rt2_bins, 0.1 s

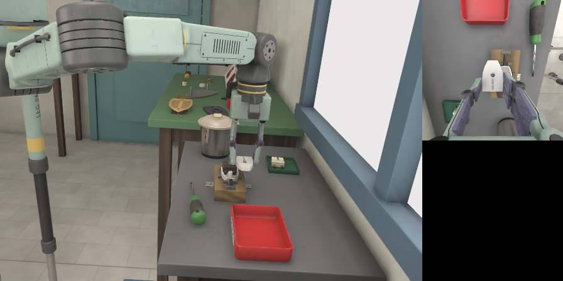R 712 157 800, 0 0 -100, -94 -34 0, 40. Base. Camera 879 -623 1123, -29 89 -35, 94 33 6

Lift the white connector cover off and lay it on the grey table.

0 143 126 123 128 128 128 179 128 128 128
